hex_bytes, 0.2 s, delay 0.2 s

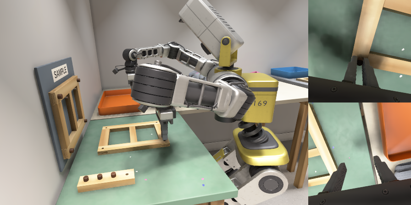R -122 276 962, 0 100 0, -15 0 99, 60. L 24 368 673, 0 100 0, -15 0 99, 13. Base. Camera 408, -2 32 95, 100 5 0

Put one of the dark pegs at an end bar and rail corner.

80080080080080080073E80C8037D58087FB7F4FF7800800800
